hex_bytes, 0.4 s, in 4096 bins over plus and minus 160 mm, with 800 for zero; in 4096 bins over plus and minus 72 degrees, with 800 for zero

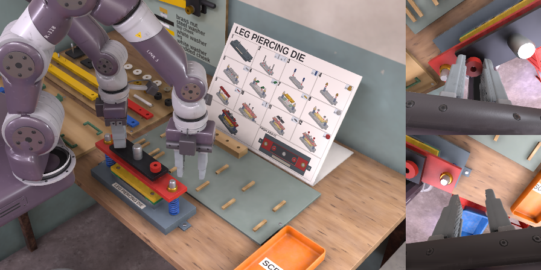R -28 762 865, 0 100 0, 99 0 -16, 36. L -206 801 1027, 0 100 0, 8 0 -100, 25. Base. Camera 934, 0 61 79, 100 0 0

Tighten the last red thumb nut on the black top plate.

8008008008008008009CE80080080080380184DFFF800800800
